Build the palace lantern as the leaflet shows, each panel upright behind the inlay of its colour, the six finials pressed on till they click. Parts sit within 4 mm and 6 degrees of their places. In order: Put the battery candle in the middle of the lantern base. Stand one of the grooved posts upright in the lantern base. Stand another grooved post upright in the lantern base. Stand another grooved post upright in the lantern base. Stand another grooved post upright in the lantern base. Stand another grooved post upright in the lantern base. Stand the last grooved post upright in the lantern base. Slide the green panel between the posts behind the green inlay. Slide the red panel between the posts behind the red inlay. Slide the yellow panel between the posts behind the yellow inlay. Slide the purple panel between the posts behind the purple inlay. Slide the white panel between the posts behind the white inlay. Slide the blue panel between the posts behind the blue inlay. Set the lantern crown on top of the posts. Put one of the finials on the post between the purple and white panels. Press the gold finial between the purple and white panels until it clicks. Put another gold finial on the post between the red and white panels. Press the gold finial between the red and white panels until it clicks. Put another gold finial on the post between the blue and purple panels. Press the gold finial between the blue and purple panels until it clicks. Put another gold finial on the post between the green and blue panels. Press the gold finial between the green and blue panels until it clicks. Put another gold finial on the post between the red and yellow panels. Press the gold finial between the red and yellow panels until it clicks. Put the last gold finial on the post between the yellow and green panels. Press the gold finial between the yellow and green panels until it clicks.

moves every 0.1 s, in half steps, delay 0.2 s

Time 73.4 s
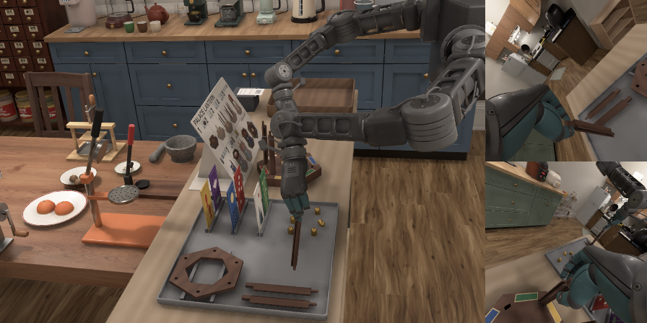C529 R532706647502600499520499402027t515526624i524568625m506568625r490540564e586638730 L522696525525597494524499597002t516467625i516444625m507456568r490459560e587627498

R500466500
R500480500 L500498500
R500492500
R500496500
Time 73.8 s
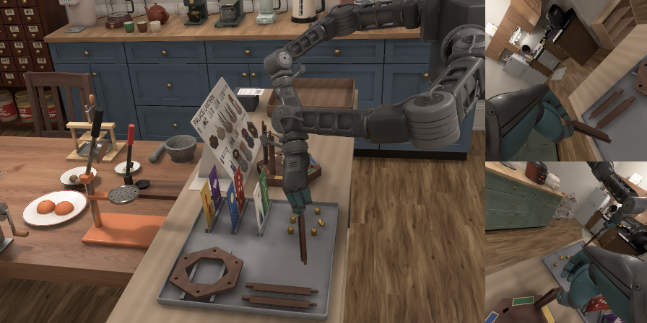C529 R532695647502600499520499402028t515526624i524568625m506568625r490540566e586633732 L523693524526596494524500597000t515465624i517444625m507456568r490459560e588626498

hold
hold
hold
R511470492486524496500 L510496522504526520500i500505498
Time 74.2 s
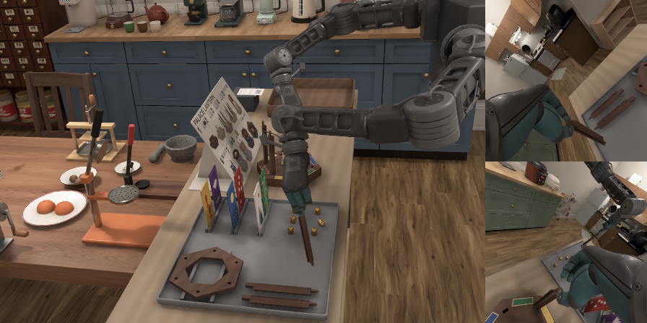C529 R532694647502600499520499402028t515526624i524568625m506568625r490540566e586632732 L523693524526596494524500597000t515465623i517444625m507456568r490459560e588626498

R519440482473550492500 L522494543506554538500t500495499i500506498m500500499r500500499
R529438485465558486500 L531494552506566540500t501494499i501507498m500499498r500499498
R529448485462556482500e556502559 L522492552505570537500t501491498i501508498m500500497r500499498
R527458489461554480500e557504553 L517490550501574536500t501490497i502510497m500500497r500499498
